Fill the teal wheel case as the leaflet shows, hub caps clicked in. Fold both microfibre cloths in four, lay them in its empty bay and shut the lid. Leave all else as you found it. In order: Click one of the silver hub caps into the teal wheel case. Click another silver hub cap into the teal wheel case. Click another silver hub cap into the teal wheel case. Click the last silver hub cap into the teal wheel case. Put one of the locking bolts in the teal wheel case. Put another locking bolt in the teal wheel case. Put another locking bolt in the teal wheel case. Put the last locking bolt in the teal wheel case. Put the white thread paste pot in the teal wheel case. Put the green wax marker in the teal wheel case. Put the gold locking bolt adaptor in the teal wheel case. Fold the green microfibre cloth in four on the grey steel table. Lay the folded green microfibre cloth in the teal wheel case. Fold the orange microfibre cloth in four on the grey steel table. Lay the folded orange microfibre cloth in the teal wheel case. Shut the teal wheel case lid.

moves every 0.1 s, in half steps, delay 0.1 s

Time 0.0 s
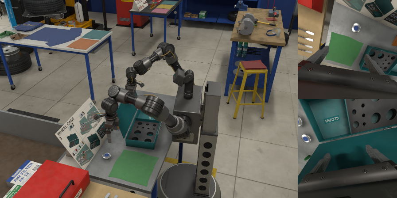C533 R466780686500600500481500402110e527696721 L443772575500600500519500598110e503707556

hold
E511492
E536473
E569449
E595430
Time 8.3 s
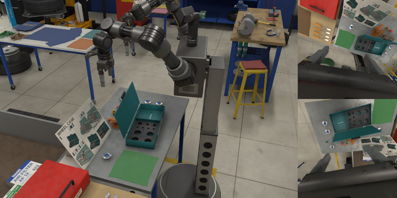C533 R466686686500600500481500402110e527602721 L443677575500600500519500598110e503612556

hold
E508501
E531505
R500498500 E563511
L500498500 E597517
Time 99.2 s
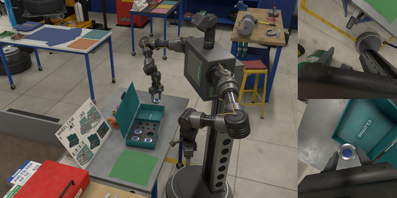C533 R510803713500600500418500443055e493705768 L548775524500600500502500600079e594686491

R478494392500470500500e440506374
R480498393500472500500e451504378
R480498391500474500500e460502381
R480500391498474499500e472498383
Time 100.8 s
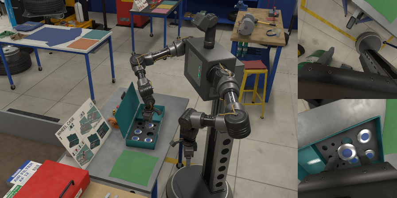C533 R496803637500600500466501406055e478706688 L548775523500600500502500600079e594686491

R499500502
R500500500
R503508499
R504522499
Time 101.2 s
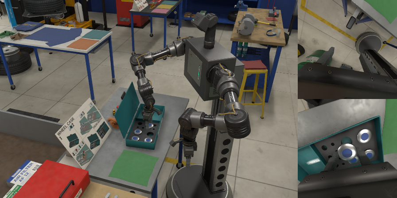C533 R496804637500600500467500406055e478707688 L548775524500600500502500600079e594686491

R506542500502498501500
R508558501
R506558502
R502544501
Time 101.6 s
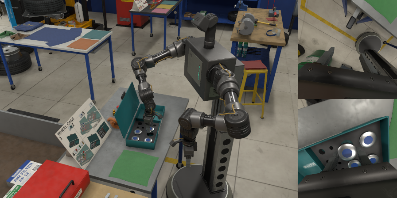C533 R497811637500600501468501405055e480712686 L548775524500600500502500600079e594686491

R500526500
hold
hold
hold
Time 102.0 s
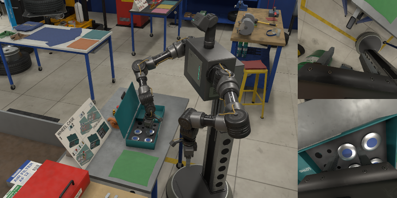C533 R497818637500600501468500405055e482716686 L548775524500600500502500600079e594686491

R500500500
R500502500
R502504501
R502506501
R500506500
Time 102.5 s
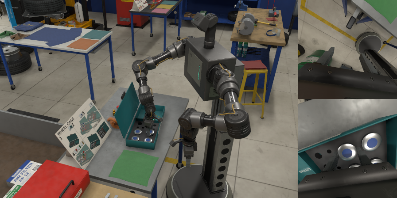C533 R498818637500600501468500405055e482717686 L548775524500600500502500600079e594686491

R500506500
R502506501
R502508501498500499500
R499506502
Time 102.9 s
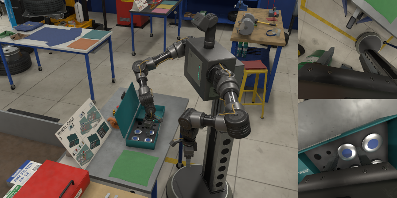C533 R498820637500600500468500405055e482718686 L548775524500600500502500600079e594686491

R499506502
R500506500
R500506500
R500506500
